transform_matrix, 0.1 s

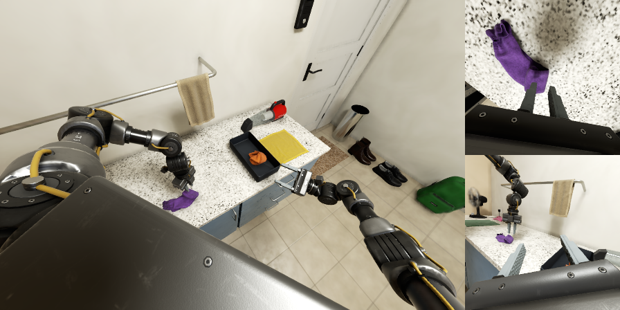R 538 -10 443, 0 100 9, 93 -3 38, 70. L 346 382 329, -1 0 -100, 100 3 -1, 24. Base. Head 25 52. Camera 117 32 1042, 56 26 -79, 42 -91 0
right matrix: -0.378 0.926 0.000 0.538 -0.080 -0.033 0.996 -0.010 0.922 0.377 0.086 0.443; gripper: 0.070
left matrix: -0.030 0.999 -0.015 0.346 1.000 0.030 -0.002 0.382 -0.002 -0.015 -1.000 0.329; gripper: 0.024
base: 0.000 0.000 0.000
head: 0.437 0.908

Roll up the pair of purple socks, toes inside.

right matrix: -0.378 0.926 0.000 0.539 -0.080 -0.033 0.996 -0.010 0.922 0.376 0.087 0.442
left matrix: -0.025 0.997 -0.073 0.348 1.000 0.025 0.000 0.378 0.002 -0.073 -0.997 0.314; gripper: 0.038
head: 0.435 0.908
